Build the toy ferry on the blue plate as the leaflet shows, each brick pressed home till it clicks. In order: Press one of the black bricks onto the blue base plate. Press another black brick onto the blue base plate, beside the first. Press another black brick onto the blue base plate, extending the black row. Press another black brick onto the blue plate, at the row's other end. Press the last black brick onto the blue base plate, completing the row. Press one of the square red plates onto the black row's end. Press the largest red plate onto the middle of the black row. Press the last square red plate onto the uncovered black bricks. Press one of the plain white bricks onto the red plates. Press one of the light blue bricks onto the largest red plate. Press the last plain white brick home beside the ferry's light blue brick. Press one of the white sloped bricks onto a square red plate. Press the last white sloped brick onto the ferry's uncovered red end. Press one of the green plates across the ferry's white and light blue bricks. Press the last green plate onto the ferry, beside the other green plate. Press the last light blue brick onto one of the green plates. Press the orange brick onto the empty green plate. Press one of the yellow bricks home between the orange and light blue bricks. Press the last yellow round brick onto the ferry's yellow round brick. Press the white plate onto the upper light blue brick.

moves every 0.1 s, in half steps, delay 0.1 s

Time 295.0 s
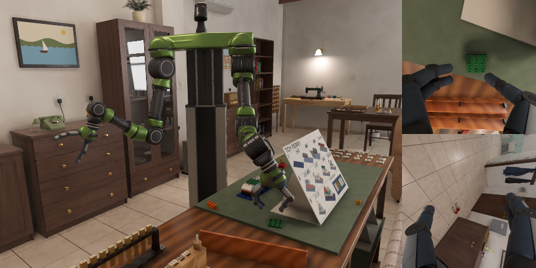C512 R340586580433552447458415469126t500425646i512574647m488574647e428586651 L561624492497600497590502457052t500535633i512466634m488466634e551565588

L528526498506480494500
L522528500504484495500
L514520500
L507510503
hold
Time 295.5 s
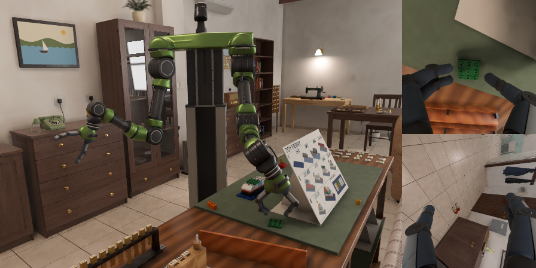C512 R340586580433552447458415469126t500425646i512574647m488574647e428586651 L565629492500600500594500466052t500535633i512466634m488466634e552561584

hold
hold
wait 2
L501508502500498500500
L499518503
L499528503501498502500
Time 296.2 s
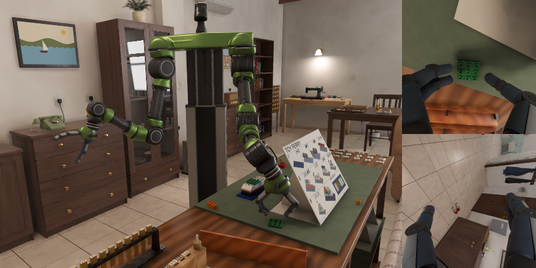C512 R340586580433552447458415469126t500425646i512574647m488574647e428586651 L565630492500600500594500467052t500535633i512466634m488466634e552561583

L499532503
L502530503
L502524503
hold
L499504503
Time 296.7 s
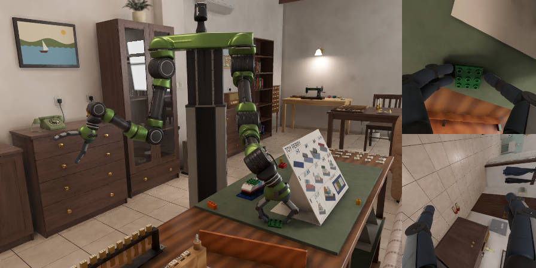C512 R340586580433552447458415469126t500425646i512574647m488574647e428586651 L565636492500600501594501467052t500535633i512466634m488466634e552559582

hold
Lt500496497i500504497m500504497
Lt500495497i500505497m500505497
hold
Lt500497499i500504499m500504499
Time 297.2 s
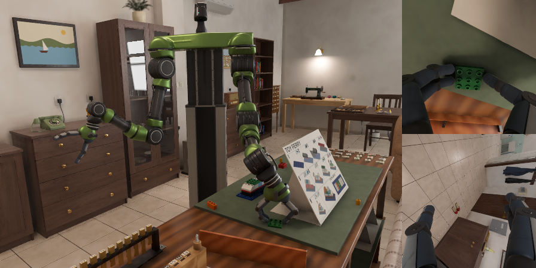C512 R340586580433552447458415469126t500425646i512574647m488574647e428586651 L565636492500600500594501467045t500532630i512469631m488469631e552559582

Lt500494500i500505500m500505500
Li500505500m500505500
Lt500494500i500505500m500502500
Lt500499499i500501499m500501499
Lt500497498i500503499m500503499
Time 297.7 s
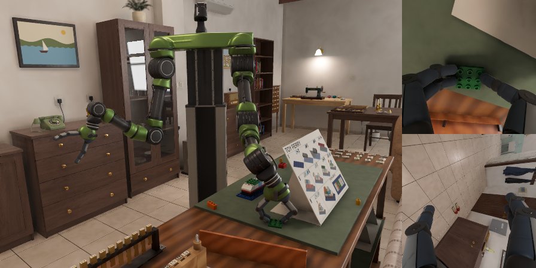C512 R340586580433552447458415469126t500425646i512574647m488574647e428586651 L565636492500600500594500467035t500526630i512473631m488473631e552559582

hold
Lt500497499i500504499m500504499
hold
hold
L504482502
L503462505
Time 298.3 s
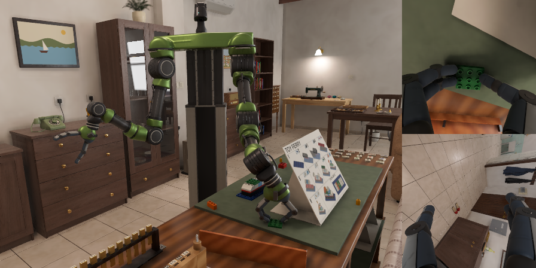C512 R340586580433552447458415469126t500425646i512574647m488574647e428586651 L565636492500600500594500467035t500526629i512473631m488473631e552559582

L500438522503508498500
L494428545505514497500
L490434572508524497500
L488446590508528497500
L490464603508532497500
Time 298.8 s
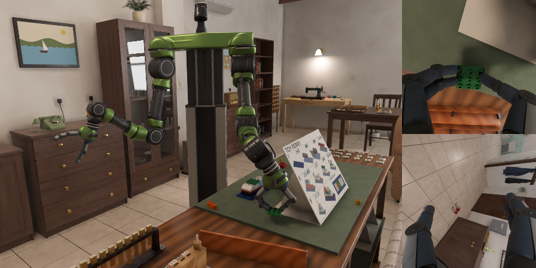C512 R340586580433552447458415469126t500425646i512574647m488574647e428586651 L564624499501600503591500459035t500526629i512474631m488474631e552570594

L488474612508532497500
L489480623505534497500
L489482635505534497500
L494486634502530499500
L498488626502522499500
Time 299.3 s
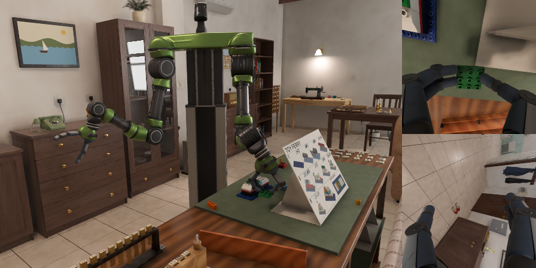C512 R340586580433552447458415469126t500425646i512574647m488574647e428586651 L561618524505600505578499438035t500526630i512474631m488474631e552583619

L505490619498514501500
L509492617
L514494628495502503500
L516494636496498505500
L515498634494494506500
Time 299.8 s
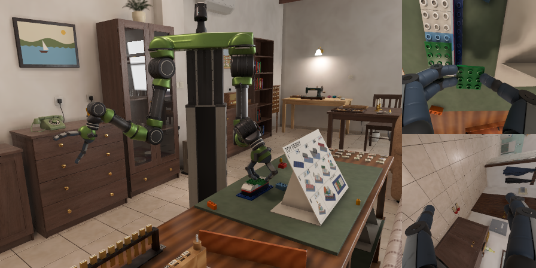C512 R340586580433552447458415469126t500425646i512574647m488574647e428586651 L562616548505600503573498432035t500526630i512474631m488474631e554588640

L513500616496492505500
L507510582498494504500
L502516547499498503500
L499516520
L500510507501500502500
